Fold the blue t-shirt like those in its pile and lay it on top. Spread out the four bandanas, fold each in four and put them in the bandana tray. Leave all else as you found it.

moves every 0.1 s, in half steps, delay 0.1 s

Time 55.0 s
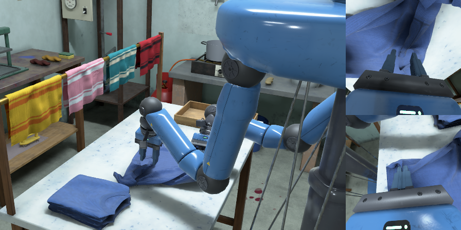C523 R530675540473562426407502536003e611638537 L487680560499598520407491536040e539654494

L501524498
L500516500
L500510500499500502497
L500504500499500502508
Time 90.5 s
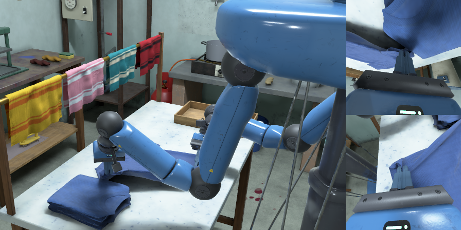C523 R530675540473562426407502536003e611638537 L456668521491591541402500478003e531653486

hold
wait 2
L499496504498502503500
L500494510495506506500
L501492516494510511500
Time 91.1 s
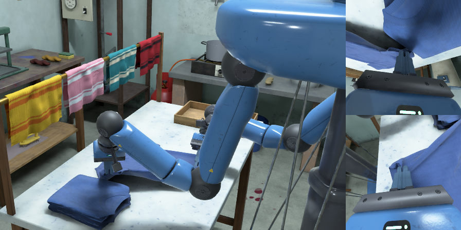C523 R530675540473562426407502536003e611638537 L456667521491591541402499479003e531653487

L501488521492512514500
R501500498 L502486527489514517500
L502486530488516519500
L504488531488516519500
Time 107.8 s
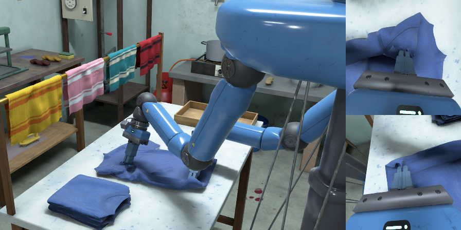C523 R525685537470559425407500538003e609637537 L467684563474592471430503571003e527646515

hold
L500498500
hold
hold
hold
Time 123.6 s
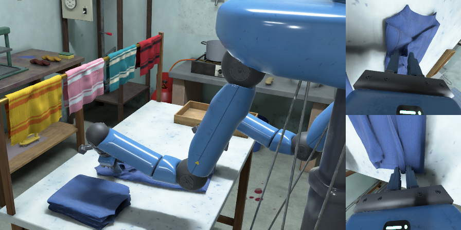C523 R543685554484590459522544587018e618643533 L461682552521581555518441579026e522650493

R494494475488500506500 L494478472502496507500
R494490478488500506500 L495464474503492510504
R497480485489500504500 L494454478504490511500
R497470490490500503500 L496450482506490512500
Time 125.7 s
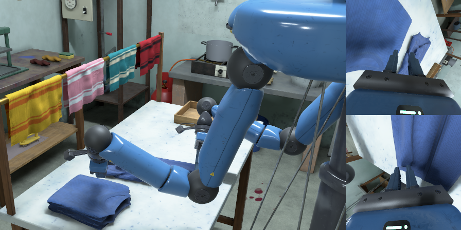C523 R530677540491582443500557582018e608643543 L450667516490579560499440580030e529652479

B516488575
B516487578
B516487579
B517487579
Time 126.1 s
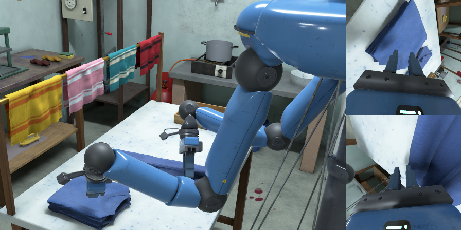C523 R521677529504582443481557580018e596643550 L449666487477579556481440578030e534652470

B517487578
B516487577
B515488573
B515488569
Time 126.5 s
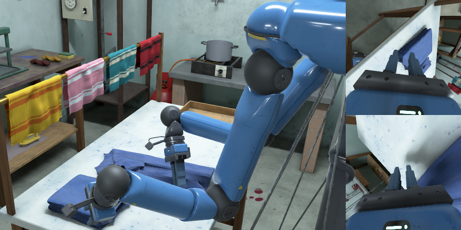C523 R514677516518582446462557573018e582643554 L455666458464580549463440571030e541652461

L500500500 B514489564
B512490558
B511491551
B509492544
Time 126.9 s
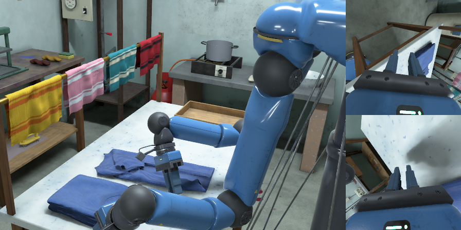C523 R511677502530582451447557563018e568643555 L466667433454580540448440561030e550652455

B507494536
B505496528
B504497519
B502498509
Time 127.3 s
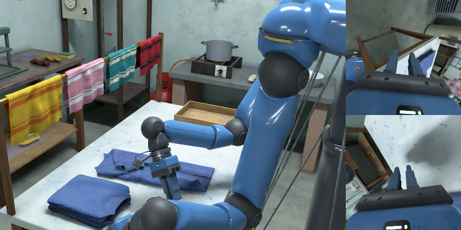C523 R511677496534582454441557557018e563643554 L472667423451579535443440555030e554652453

hold
hold
E497500
E478500
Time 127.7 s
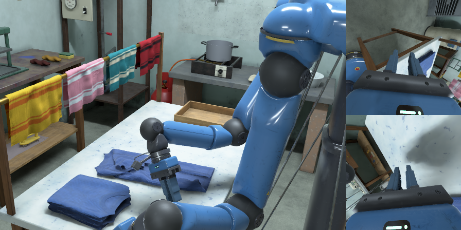C523 R511677496535582455440557556018e562643554 L473667421450580534442440554030e554652453

E450500
E423500
E413500
E426500
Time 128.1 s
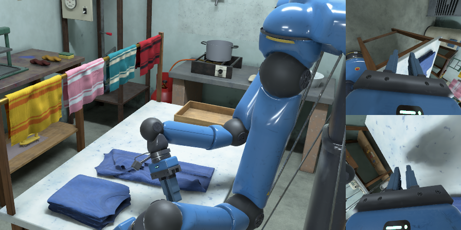C523 R511677495535582455440557557018e562643554 L473667421450580534442440554030e554652453

E454500
hold
hold
hold
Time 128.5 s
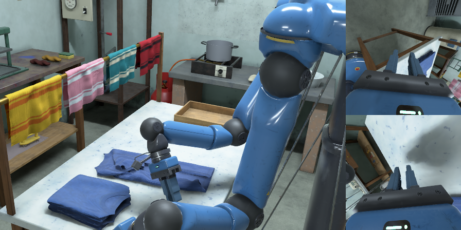C523 R511677495535582455440557557018e562643554 L473667421450580534442440554030e554652453

hold
hold
hold
R499498503499498504500 L499498503
R497498505501494510504 L497498503
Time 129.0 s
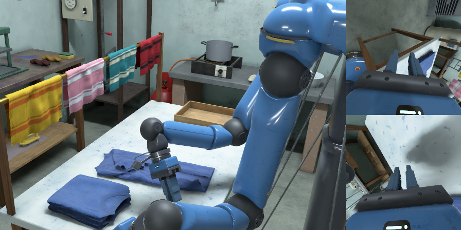C523 R511677496535582455440557556018e562643554 L473667421450580534442440554030e554652453

R494498508502492518500 L495498506498498501500
R493498511502490525508 L492498509498496501500
R490498514500486527500 L492496513498496501500
R489496518501484529505 L490496516498496501500
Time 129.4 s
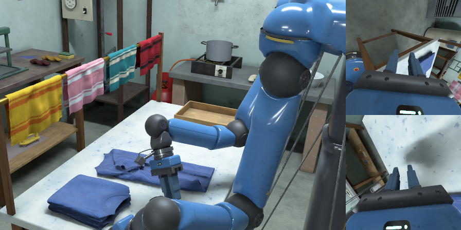C523 R509677498525587457428546552026e565645555 L472666423449580533441440554030e554652454

R487496519503482530500 L491498518499496498500
R487496519505482530500 L489496518499496498503
R488496521505482528500 L490496520
R488496523503480524503 L490496520500496500500
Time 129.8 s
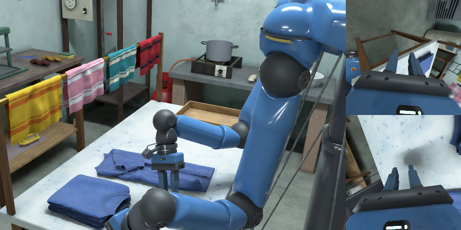C523 R506676502509592462413526542029e569647556 L469665427449580530439441553030e554652456

R488496523505480522500 L490496520
R486494523507480521500 L490496522500496500503
R487494525510480520500 L489496525502496499500
R486494528512480517500 L487496525501496497500
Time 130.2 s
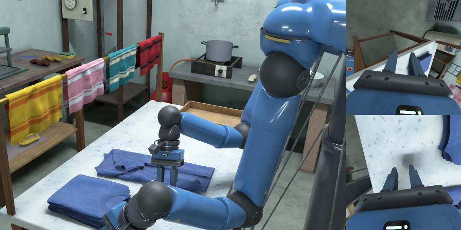C523 R504675507499594467404509528032e572648558 L467665432448581529437441551033e555653458

R486494528512478517500 L487496525503496497500
R484494530512476519500 L488496527
R486492534514474519500 L489494531505498496500
R484492535517474520500 L488494535506498494500
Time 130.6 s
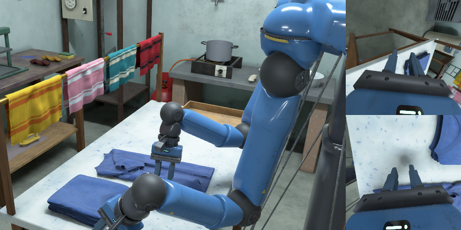C523 R500674514491596475401493511032e573649558 L464664438449581529435442548033e554653459

R484492535517474520500 L488494535505498494500
R484492536516474518500 L488496535505498496500
R483490539516474516500 L489496537507496496500
R485492538516472516500 L489496539506496494500
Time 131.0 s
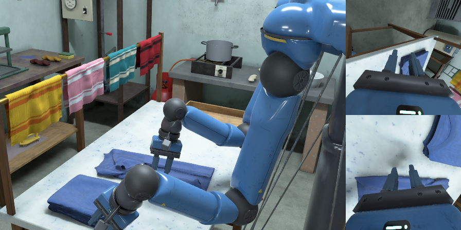C523 R497672522481597484403479489032e574649559 L461663446452582532431442544033e552652460

R484492536513474515500 L489496539505498494500
R484494536512474513500 L489496539505498494500
R486494534512474511500 L490496541505496496500
R486496534509476508500 L490498541503496497500
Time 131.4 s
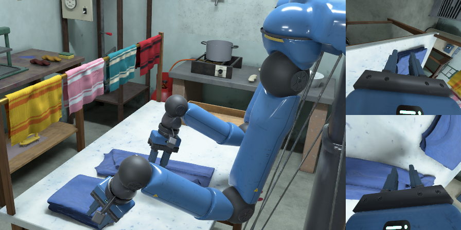C523 R493670530473596489411471466032e576650561 L459662455455583534428444540033e551652461

R486496534508476506500 L490500541501496496500
R488496533510474505500 L489500543501494496500
R488496533511472503500 L489500543499492496500
R488496535513472502500 L489500545499494496500
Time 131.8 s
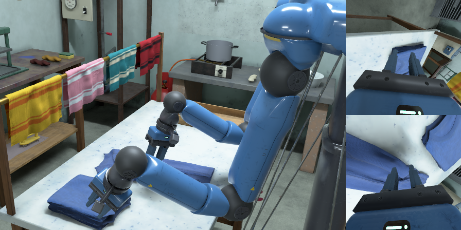C523 R490669538471595491421470447032e575650564 L457662464456584533424446536033e550652463

R490496535515472501500 L490500547499494496500
R491498532515472500500 L491500545499492496500
R493498519508482499500 L496500528
hold
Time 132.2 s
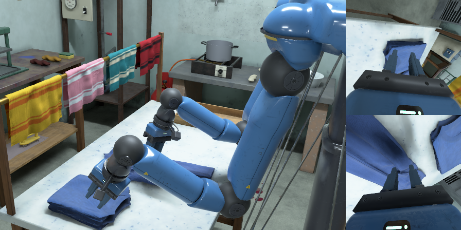C523 R488669545472596494434476429032e573650565 L454663474457585529421449533033e549652466

L500500500500500500500
hold
hold
hold
R497498516508488499500 L497500522497496497500
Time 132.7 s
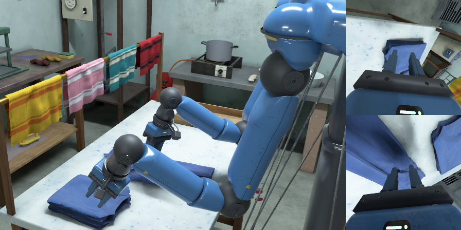C523 R487669545472596494434477428032e573649565 L454663474457585529421449533033e548652466

R491498530516474499500 L493500544494492495500
R488498535518468498500 L491500551494492495500
R490498535518468496500 L491502551494492494500
R490496535518468496500 L492502553494492494500
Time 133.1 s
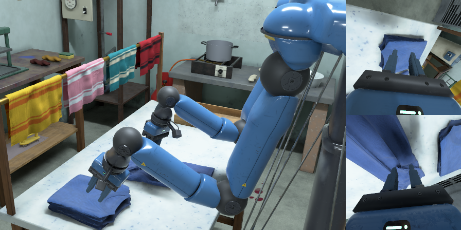C523 R486668550473596499447485417032e571649565 L453663482458587524418452531033e547652469

R489496533518468496500 L492502553496492495500
R489498531518468496500 L493502551496492495500
R486498530516468497500 L495500550494492494500
R486496530514468498500 L493502551494494494500
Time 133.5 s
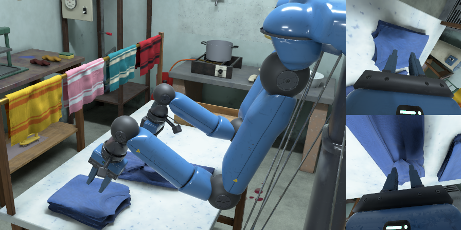C523 R483668558475597506469498405032e568648566 L451664494461590518414457527033e543650473

R486496530514470498500 L493502551494494495500
R486498528514470498500 L494502548494496495500
R485500526512470498500 L496502545496496495500
R484498524508470499500 L496502545496496495500
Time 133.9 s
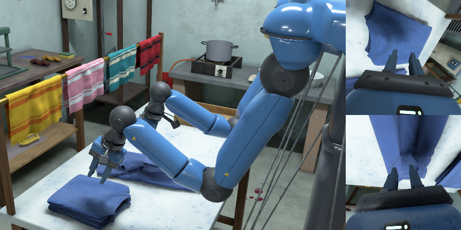C523 R480667564475596510493509401032e566647567 L450664505464593512411462525033e538648479

R482498523506472498500 L495504544496498495500
R479500521505472496500 L494504542496500495500
R479502521503472497500 L494504542496500495500
R481502521503472497500 L496504541499498496500
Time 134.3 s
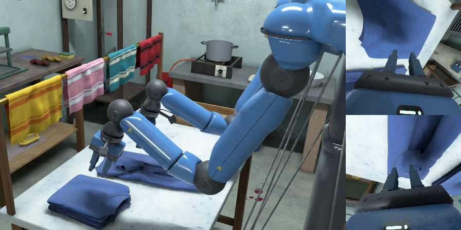C523 R476667570475596510516514402032e563645569 L448665515468594508409467525033e534646484

R481502521506472498500 L496506541499498496500
R481504521505472496500 L496506541498500494500
R479504519503470497500 L496506539498500494500
R477504520503470497500 L497508537498500494500
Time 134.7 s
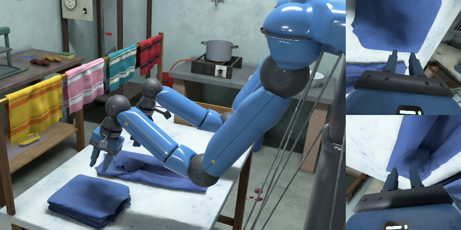C523 R472668574476597507538517409032e559644571 L447667524472596506407471524033e530643489

R479508519505470494500 L498510539498500494500
R479508519505470494500 L498510539498500494500
R477508520505468496500 L498510539498500494500
R476508518505466496500 L497510537498500494500
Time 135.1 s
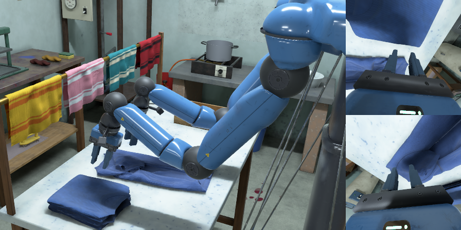C523 R467670579478597505559517421032e555641574 L447669533476597504406476525033e526640494

R478510517505466494500 L497510537500500494500
R476510518505466494500 L499512536500500494500
R476510516506466494500 L498514534500500494500
R474510517506466492500 L498512534500500494500
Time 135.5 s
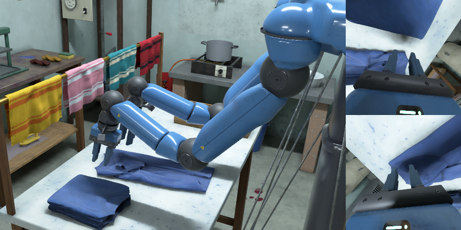C523 R461672583481598503578517440032e549637576 L446672541481598503405481525033e523636499

R473510515506466492500 L500512534500502494500
R477510514505468494500 L499512530500502494500
R480508510505474494500 L500510525500500494500
R485506507503480497500 L502506518
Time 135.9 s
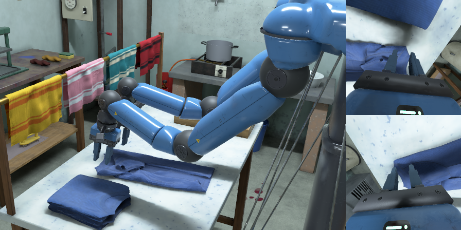C523 R455675587487599502593513466032e541630578 L445675549487599503404486525033e519630504

R490504503503486497500 L500504513499502498500
R496502501502492499500 L500502506
hold
hold
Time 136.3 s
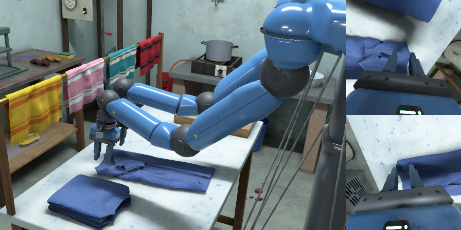C523 R453676587488599503596512475032e539628578 L445676551488599503404488526033e518629505

R500498500
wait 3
R499498498
L501498497
hold
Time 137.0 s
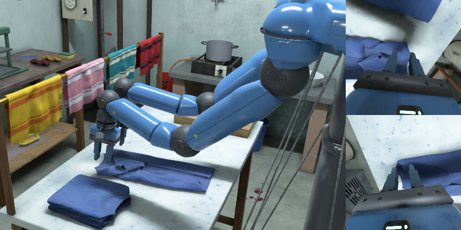C523 R453676587488599503596513475032e539628578 L446676551488599503404488526033e518629505

hold
L500500500
R500502500499500498503 L498502501
R499508503499500496500 L498508501501500496500
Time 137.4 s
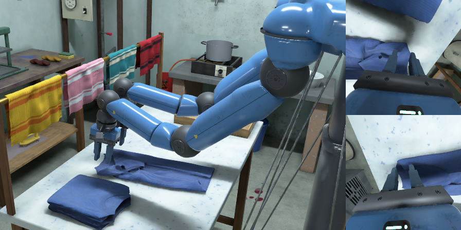C523 R453676587488599503596512475032e539628578 L446676551488599503404488526033e518629505

R497514503498500492504 L497516499499500492503
R494522502497500490500 L496522499497500490500
R494528502499500490504 L496528501497500490504
R496534501498500488500 L496532501496500489500
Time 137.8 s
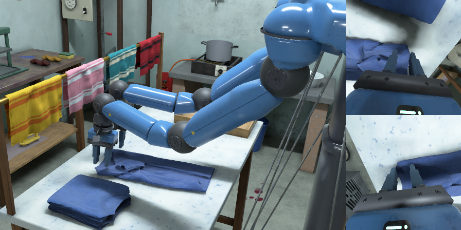C523 R452680588494600501597506475037e535625579 L445680551494600501404494526033e515626506

R498534501496500489500 L500532500496500489500
R500528500498500492500 L500530500498500492500
R502522499498500494500 L500524500500500494500
R500516500 L502516499
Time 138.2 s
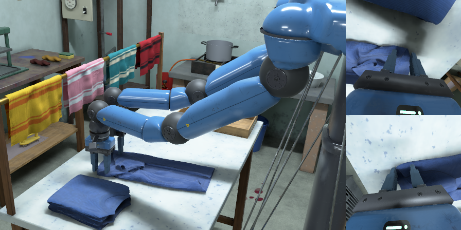C523 R451688588503600499597497475037e528615580 L444688551503600499404503526037e510619508

R500510500499502498500 L502508499499498498500
hold
R500504500500500500500 L500504500500500500500
R500504500
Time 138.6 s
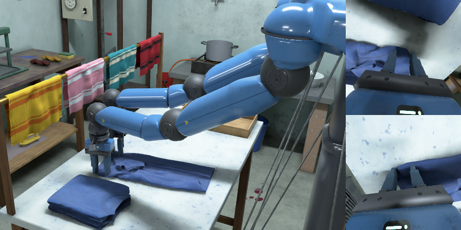C523 R451689588504600499596496474037e527613580 L445689551504600499403504526037e509618509

hold
hold
R500504500500500500493 L500504500500500500492
hold
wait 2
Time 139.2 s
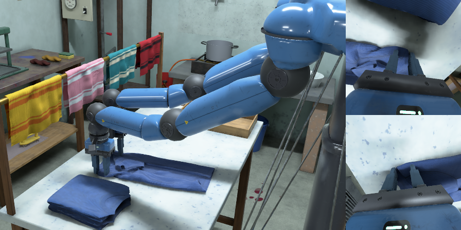C523 R451689588504600499597496474037e527613580 L445689551504600499403504526029e509618509

hold
hold
R501504502500500500494 L500504500501500502495
R503504501
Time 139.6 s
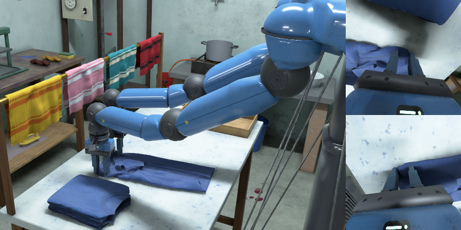C523 R452689588504600499596496474025e527613580 L445689551504600499403504526024e509618509

R504506499501500502493 L504504499500500500493
R506506498 L506504498
R508506499500500500493 L506504498500500500493
R508506499 L506504498
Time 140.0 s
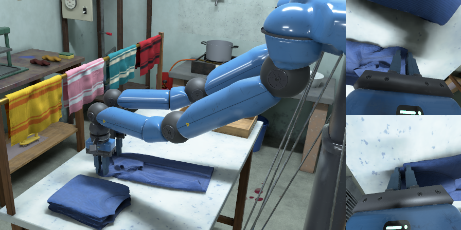C523 R452689587503600499597497474012e529616580 L446689551503600499403503526012e510620508

R506506498499500498496 L506506498500500500496
R508506498 L508506498
R508506499 L508506498
R508506499 L508506498
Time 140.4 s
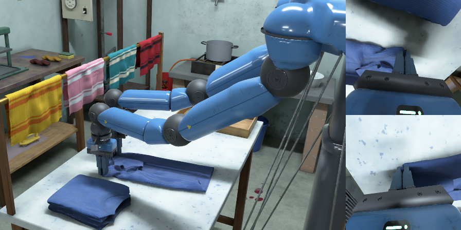C523 R453689587503600499597497474007e530617580 L446689550503600500403503526007e511622507

R508506499 L508506498
R510506499 L508506498
L508506498
hold
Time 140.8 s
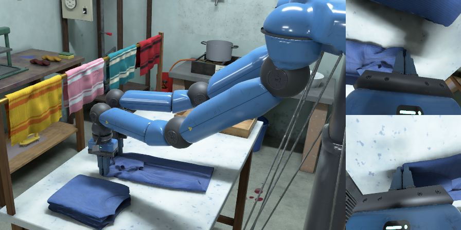C523 R455689587503600499597497474007e531619579 L447689550503600500403503526007e512623507

hold
hold
R508500498501500502500 L506498498499500503500
R514490498502500506500 L511490496499500504500
R520478496503500510500 L517480495502500508500
